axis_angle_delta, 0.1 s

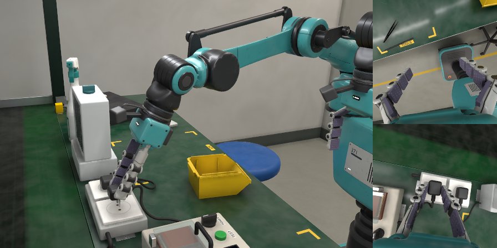R 863 88 94, 45 0 -89, 6 -100 4, 34. L 417 245 163, 0 0 -100, 0 -100 0, 116. Camera 953 758 478, -31 -89 -35, -95 32 3

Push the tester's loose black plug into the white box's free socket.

right position: -0.1 0.1 -0.6; rotation: -0.74 -0.38 -0.55 4.1; gripper: 0.0
left position: 0.0 0.0 0.0; rotation: 0.53 -0.85 -0.08 0.1
